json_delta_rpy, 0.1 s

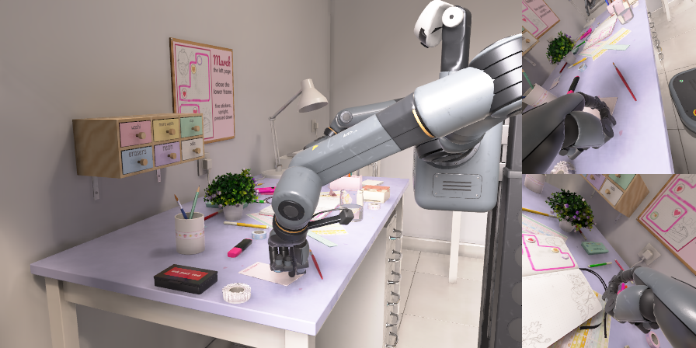R 478 -448 103, 9 4 -100, 92 37 9, 0, tips 35 77 95, 29 110 121, 6 40 65, -13 38 59. L 352 366 17, -2 4 -100, -46 89 4, 0, tips 36 -77 94, 30 -110 121, 6 -40 64, -13 -38 60. Base. Camera 155 1147 376, 31 -94 -17, -95 -31 -2

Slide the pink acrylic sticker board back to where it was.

{"left": {"position": {"x": 0.2, "y": -0.2, "z": -1.9}}}
